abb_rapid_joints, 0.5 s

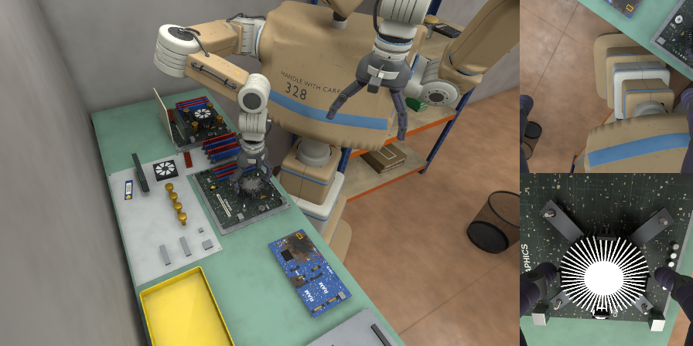R joints 105 7 -108 117 -70 3 53, 294 -102 47, 0 0 -100, -83 56 -1, 86, tips 0 -52 146, 0 51 147. L joints 161 17 -111 108 -69 62 -89, 279 154 352, 0 0 -100, 0 -100 0, 126, tips 0 75 146, 0 -74 147. Torso joints 458. Base. Camera 846 180 719, -64 -30 -71, -45 89 3
T_ROB_R: MoveAbsJ [104.7,7.0,-108.3,117.4,-69.7,3.5,52.9], vmax, fine, tool0;
T_ROB_R: g_MoveTo 86.4;
T_ROB_R: Set_thumb [0.0,-51.9,145.7];
T_ROB_R: Set_index [0.0,51.1,146.7];
T_ROB_L: MoveAbsJ [161.0,17.0,-111.2,108.5,-69.3,62.4,-89.5], vmax, fine, tool0;
T_ROB_L: g_MoveTo 126.1;
T_ROB_L: Set_thumb [0.0,74.6,146.0];
T_ROB_L: Set_index [0.0,-74.0,146.6];
Set_torso [457.8];
Set_base [0.0,0.0,0.0];

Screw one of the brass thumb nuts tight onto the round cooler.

T_ROB_R: MoveAbsJ [110.9,16.2,-109.0,120.0,-69.4,8.8,21.2], vmax, fine, tool0;
T_ROB_R: g_MoveTo 58.5;
T_ROB_R: Set_thumb [0.0,-38.4,145.8];
T_ROB_R: Set_index [0.0,34.9,146.7];
